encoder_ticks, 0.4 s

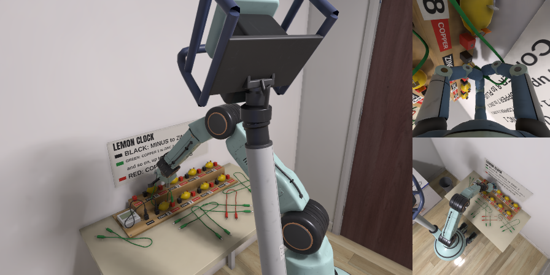R joints -14 28 98 -95 31 119, 659 38 115, 72 -33 -61, 55 -26 79, 4, tips 0 -6 126, 11 3 133, -11 4 133. Torso joints 195. Base. Camera -300 563 697, 72 -60 -34, -65 -76 -4
1894,2366,3160,970,2397,3403,4,0,-6,126,11,3,133,-11,4,133,195,0,0,2048

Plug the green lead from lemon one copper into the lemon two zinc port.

1900,2380,3165,913,2398,3463,0,0,-6,127,-4,-2,123,4,-2,122,195,0,0,2048
